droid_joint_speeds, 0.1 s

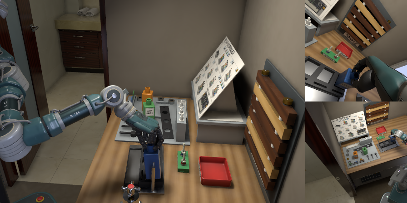R joints 110 113 -95 103 54 -71 37, 337 -667 163, 2 -16 -99, 67 -73 14, 17, tips 15 31 124, 24 63 125, 5 63 125, -10 43 56, -22 41 51. Torso joints 656. Base. Camera -174 -1245 750, 59 66 -47, 75 -66 2

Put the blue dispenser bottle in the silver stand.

[0.14, 0.04, -0.10, 0.07, -0.05, -0.06, 0.01, 0.97, 0.000, 0.000, 0.000, 0.000, 0.000, 0.000, 0.000, 0.000, 0.000, 0.000, 0.000, 0.000, 0.000, 0.000, 0.000, 0.008, 0.000, 0.000, 0.00]
